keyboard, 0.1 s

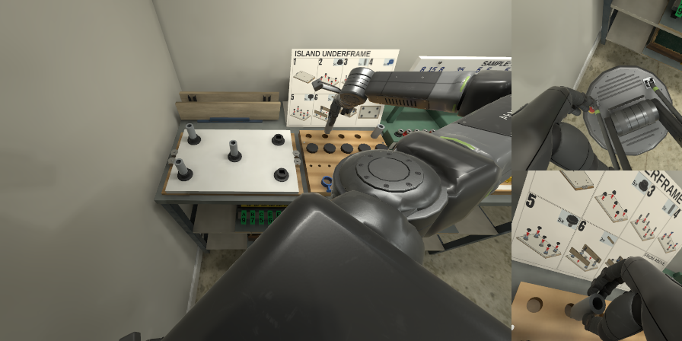R 288 472 570, 0 100 1, 34 -1 94, 21, tips 16 29 124, 24 65 125, 6 64 125, -10 40 58, -21 41 53. L -180 628 -105, 68 71 -17, 56 -66 -51, 96, tips 15 12 123, 21 -106 124, 4 -106 125, -13 -107 122, -28 -104 102. Base. Head -46 54. Camera 1417, 1 81 58, 100 -1 0

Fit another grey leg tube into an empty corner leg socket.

R> a25 r1 s2 x15 ring 0 1 -2 little 0 1 -1
